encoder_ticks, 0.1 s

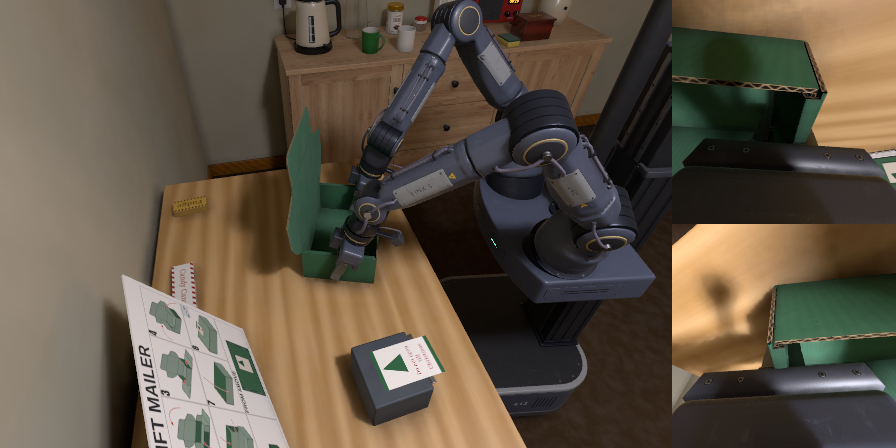R joints -18 45 3 98 -52 39 69, 532 -76 22, 31 -6 -95, 18 98 0, 9. L joints -9 43 -5 90 -28 31 14, 594 157 28, 33 -6 -94, 18 98 0, 28. Torso joints 403. Base. Camera 627 787 758, -4 -73 -68, -100 6 -1
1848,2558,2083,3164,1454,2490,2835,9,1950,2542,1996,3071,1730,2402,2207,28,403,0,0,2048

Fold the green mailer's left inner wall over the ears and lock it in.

1832,2545,2071,3176,1440,2482,2857,28,1956,2536,1999,3070,1730,2409,2198,9,403,0,0,2048
